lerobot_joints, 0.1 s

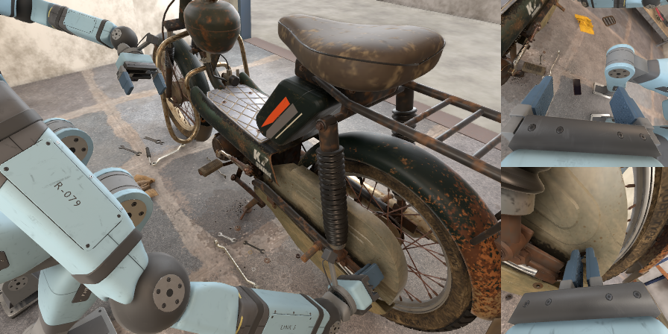R joints 11 36 -20 36 31 44 145, 562 -693 325, 99 -15 0, -9 -60 80, 9. L joints 60 40 -88 110 106 -40 148, 452 36 600, -19 -80 -57, -94 -1 33, 94. Torso joints 14. Camera 81 -775 986, 54 55 -64, 71 -71 -1
{"right_j1.pos": 10.6, "right_j2.pos": 36.4, "right_j3.pos": -20.3, "right_j4.pos": 35.9, "right_j5.pos": 30.7, "right_j6.pos": 43.7, "right_j7.pos": 144.7, "right_grip.pos": 10, "left_j1.pos": 60.1, "left_j2.pos": 40.2, "left_j3.pos": -87.6, "left_j4.pos": 109.6, "left_j5.pos": 105.8, "left_j6.pos": -40.3, "left_j7.pos": 148.2, "left_grip.pos": 100, "t1.pos": 14.1}

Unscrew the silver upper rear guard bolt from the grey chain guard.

{"right_j1.pos": 10.7, "right_j2.pos": 36.3, "right_j3.pos": -20.3, "right_j4.pos": 35.7, "right_j5.pos": 30.6, "right_j6.pos": 43.9, "right_j7.pos": 144.5, "right_grip.pos": 4, "left_j1.pos": 60.1, "left_j2.pos": 40.2, "left_j3.pos": -87.6, "left_j4.pos": 109.6, "left_j5.pos": 105.8, "left_j6.pos": -40.3, "left_j7.pos": 148.2, "left_grip.pos": 100, "t1.pos": 14.1}
